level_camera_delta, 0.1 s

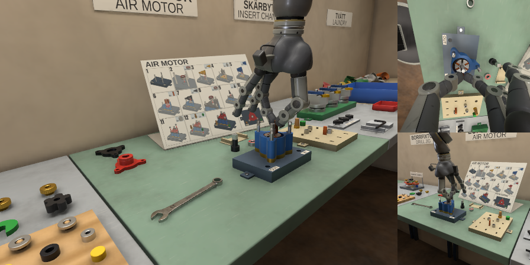R 172 135 545, -7 99 11, -62 -13 77, 0, tips 0 -13 175, 30 95 176, 0 9 178, -30 94 177. Base. Camera 250, -2 28 96, 100 7 0

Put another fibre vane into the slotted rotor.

R500505500500500500500t500512495i500500500m500480490r500500500 B500500500
